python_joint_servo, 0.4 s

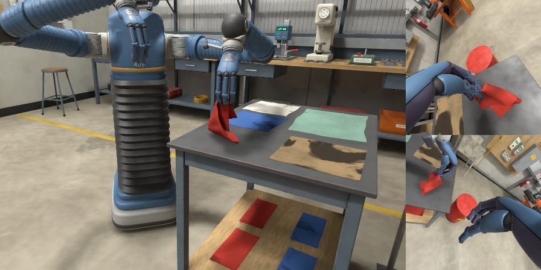R joints 107 32 -77 100 -107 85 -127, 770 -32 1063, -5 -1 -100, 96 26 -5, 42, tips 15 13 144, 23 70 142, 6 70 142, -11 71 138. L joints 97 40 -76 83 79 -74 15, 893 226 937, -12 6 -99, -88 45 14, 0, tips 15 -33 144, 23 -48 142, 6 -47 143, -11 -42 138. Torso joints 237. Camera 1753 -79 1141, -91 25 -34, 26 97 2
right.servo_j([1.868, 0.558, -1.341, 1.747, -1.867, 1.487, -2.223])
right.gripper.move(0.042)
right.move_thumb(0.015, 0.013, 0.144)
right.move_index(0.023, 0.070, 0.142)
right.move_middle(0.006, 0.070, 0.142)
right.move_ring(-0.011, 0.071, 0.138)
left.servo_j([1.687, 0.705, -1.328, 1.451, 1.382, -1.298, 0.270])
left.gripper.move(0.000)
left.move_thumb(0.015, -0.033, 0.144)
left.move_index(0.023, -0.048, 0.142)
left.move_middle(0.006, -0.047, 0.143)
left.move_ring(-0.011, -0.042, 0.138)
torso.move(0.237)

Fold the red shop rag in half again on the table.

right.move_middle(0.006, 0.069, 0.142)
right.move_ring(-0.010, 0.071, 0.138)
left.servo_j([1.710, 0.708, -1.306, 1.457, 1.390, -1.320, 0.271])
left.move_thumb(0.015, -0.043, 0.143)
left.move_index(0.022, -0.044, 0.139)
left.move_middle(0.006, -0.043, 0.140)
left.move_ring(-0.011, -0.043, 0.138)
